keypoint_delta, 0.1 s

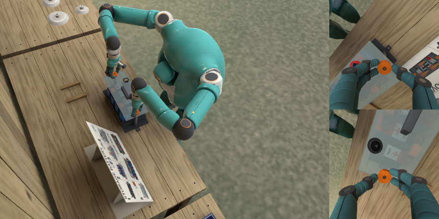R -129 1336 1054, 1 100 -1, -57 0 -82, 25, tips 0 -22 146, 12 19 147, -12 21 146. L 5 1338 812, -1 100 0, -31 0 -95, 26, tips 0 25 145, 12 -19 147, -12 -19 147. Base. Camera 1493, 10 84 53, 99 -11 0

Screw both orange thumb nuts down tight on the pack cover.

R500500500497500473499500524t500515494i500491496m500490497 L499500500494500524506500474t500481493i500513495m500513495 B500500500
